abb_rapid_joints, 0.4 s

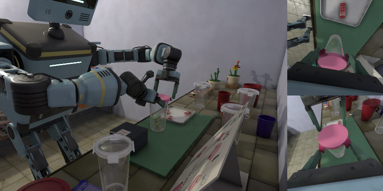R joints 110 13 -88 83 -75 38 -27, 537 151 171, 5 82 -58, 100 -7 0, 94. L joints 119 53 -87 91 108 -83 -56, 544 261 181, -2 -34 -94, 100 -7 1, 94. Torso joints 405. Base. Camera 898 -572 450, -47 83 -29, 87 50 2
T_ROB_R: MoveAbsJ [109.9,12.8,-88.4,82.8,-74.6,37.7,-27.0], vmax, fine, tool0;
T_ROB_R: g_MoveTo 94.3;
T_ROB_L: MoveAbsJ [119.2,52.7,-86.8,90.8,108.0,-83.4,-56.2], vmax, fine, tool0;
T_ROB_L: g_MoveTo 94.0;
Set_torso [405.4];
Set_base [0.0,0.0,0.0];

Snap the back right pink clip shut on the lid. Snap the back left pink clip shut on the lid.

T_ROB_R: MoveAbsJ [109.2,12.4,-88.6,82.2,-74.9,37.3,-27.4], vmax, fine, tool0;
T_ROB_R: g_MoveTo 82.3;
T_ROB_L: MoveAbsJ [118.4,52.6,-86.8,91.1,107.4,-82.5,-56.0], vmax, fine, tool0;
T_ROB_L: g_MoveTo 83.8;
Set_base [-0.1,-0.1,0.0];
